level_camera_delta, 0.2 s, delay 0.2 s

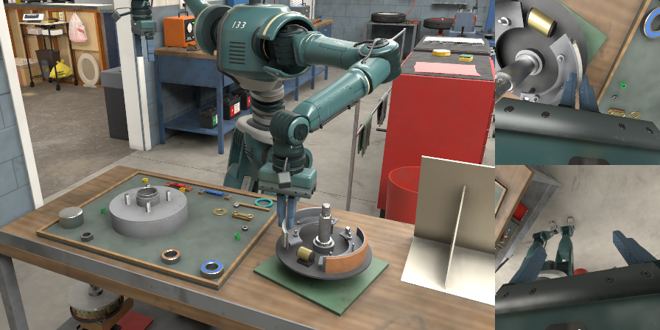R -358 256 1597, 0 100 0, -51 0 86, 110. L 81 483 840, 0 100 -1, -92 0 39, 8. Base. Camera 1444, 0 39 92, 100 0 0

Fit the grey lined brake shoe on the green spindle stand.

R500500500 L500517500500500500493
